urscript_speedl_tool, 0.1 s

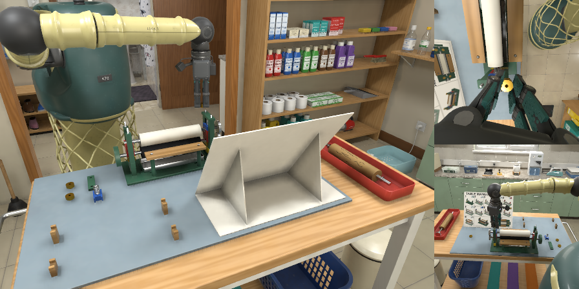R -53 354 1014, -1 100 -1, -7 1 100, 20. Base. Camera 1439, 0 46 89, 100 0 0

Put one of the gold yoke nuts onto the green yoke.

speedl(in_tool([-0.015, -0.002, 0.003, 0.00, 0.00, 0.00]), a=5)
rq_move(228)
set_base([0.000, 0.000, 0.00])
